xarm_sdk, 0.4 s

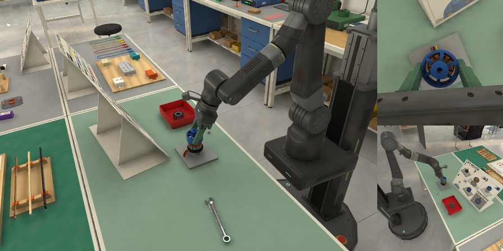R 518 -77 90, 39 -11 -91, -26 -96 0, 61. Camera 835 759 749, -28 -78 -56, -92 38 -7
arm.set_servo_cartesian([518.4, -77.1, 90.0, 179.8, -23.9, -15.2])
arm.set_gripper_position(468)

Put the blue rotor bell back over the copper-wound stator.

arm.set_servo_cartesian([518.6, -77.3, 75.8, 179.8, -23.8, -15.7])
arm.set_gripper_position(393)
